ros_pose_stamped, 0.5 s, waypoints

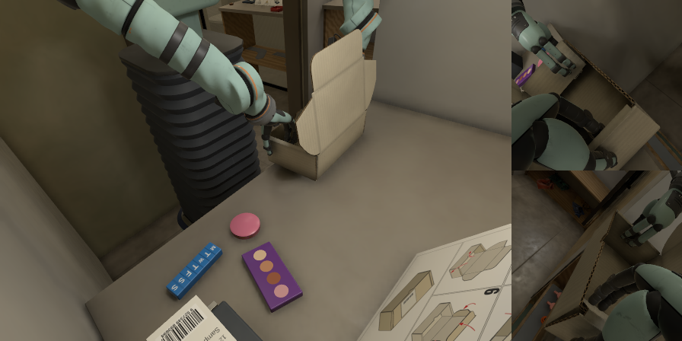R 476 -56 886, -1 -4 -100, 8 100 -5, 41, tips 13 14 105, 18 64 105, 4 69 105. L 479 146 893, -2 14 -99, -10 98 14, 5, tips 13 -30 105, 20 -47 105, 3 -47 105. Base. Camera 899 -430 1286, -63 44 -63, 65 75 -12
right_pose: {position: {x: 0.4764, y: -0.0562, z: 0.8861}, orientation: {x: -0.040, y: -0.999, z: 0.023, w: 0.004}}
right_gripper: {position: 0.0406}
right_thumb: {thumb_x: 0.0131, thumb_y: 0.0135, thumb_z: 0.1045}
right_index: {index_x: 0.0179, index_y: 0.0645, index_z: 0.1055}
right_middle: {middle_x: 0.0037, middle_y: 0.0689, middle_z: 0.1049}
left_pose: {position: {x: 0.4790, y: 0.1458, z: 0.8931}, orientation: {x: 0.053, y: -0.996, z: -0.072, w: 0.004}}
left_gripper: {position: 0.0045}
left_thumb: {thumb_x: 0.0131, thumb_y: -0.0301, thumb_z: 0.1046}
left_index: {index_x: 0.0201, index_y: -0.0471, index_z: 0.1055}
left_middle: {middle_x: 0.0034, middle_y: -0.0474, middle_z: 0.1051}
base: {forward: 0.0000, left: 0.0000, turn_left: 0.000}

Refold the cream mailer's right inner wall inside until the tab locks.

right_pose: {position: {x: 0.4765, y: -0.0616, z: 0.8777}, orientation: {x: -0.045, y: -0.999, z: 0.026, w: 0.002}}
right_gripper: {position: 0.0258}
right_thumb: {thumb_x: 0.0132, thumb_y: 0.0227, thumb_z: 0.1035}
right_index: {index_x: 0.0180, index_y: 0.0575, index_z: 0.1044}
right_middle: {middle_x: 0.0037, middle_y: 0.0636, middle_z: 0.1050}
left_pose: {position: {x: 0.4789, y: 0.1460, z: 0.8933}, orientation: {x: 0.052, y: -0.996, z: -0.072, w: 0.004}}
left_gripper: {position: 0.0000}
left_thumb: {thumb_x: 0.0138, thumb_y: -0.0495, thumb_z: 0.0970}
left_index: {index_x: 0.0174, index_y: -0.0352, index_z: 0.0996}
left_middle: {middle_x: 0.0037, middle_y: -0.0413, middle_z: 0.1021}
base: {forward: -0.0001, left: 0.0000, turn_left: 0.000}
